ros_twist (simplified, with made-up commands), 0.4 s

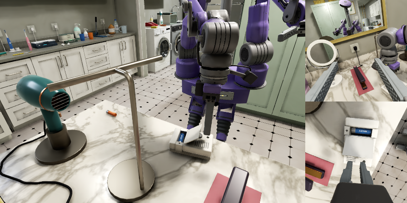R 555 83 900, 10 2 -99, -99 -13 -10, 16. L 445 251 1135, 93 -37 -7, -38 -92 -14, 80. Camera 974 143 1205, -77 -43 -47, -47 88 -4

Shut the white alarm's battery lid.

right_twist: {linear: {x: 0.004, y: -0.031, z: 0.001}, angular: {x: 0.00, y: 0.00, z: 0.00}}
right_gripper: {position: 0.016}
left_twist: {linear: {x: 0.000, y: 0.000, z: 0.000}, angular: {x: 0.00, y: 0.00, z: 0.00}}
left_gripper: {position: 0.080}
